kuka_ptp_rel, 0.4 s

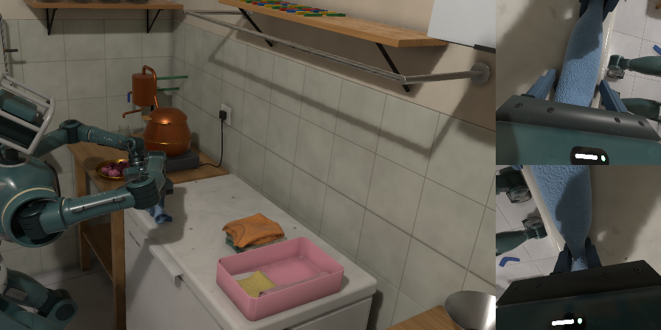R joints 107 24 -102 90 -75 85 -27, 480 -73 18, 0 1 -100, 100 2 0, 23. L joints 95 37 -92 95 -68 66 -36, 482 53 19, -1 -50 -86, -100 0 1, 82. Torso joints 241. Base. Camera -165 -1620 927, 51 77 -39, 85 -53 8

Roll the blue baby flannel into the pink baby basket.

R: GRIP(21.5)
L: GRIP(77.2)
